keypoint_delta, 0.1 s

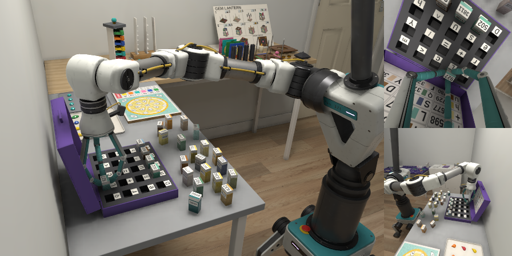R -218 540 671, 1 100 -3, 41 -3 -91, 18, tips 0 -14 198, 15 9 199, -13 7 199. Base. Camera 594, 1 49 87, 100 -3 0

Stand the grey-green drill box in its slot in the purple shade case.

R500502500507499486495500513t500504499i489496496m511496496 B500500500
